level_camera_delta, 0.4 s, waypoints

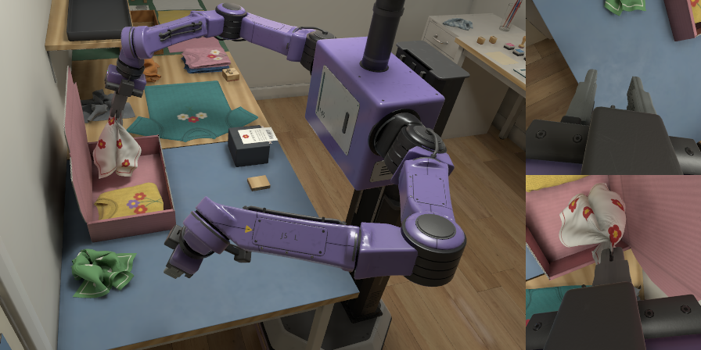R -355 671 1030, -37 92 -11, -88 -39 -26, 2. L -117 700 553, -36 87 33, 30 -23 93, 40. Base. Camera 896, 5 64 76, 100 -7 0

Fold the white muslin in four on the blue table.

R525433505492502522498 L500500500 B500500500
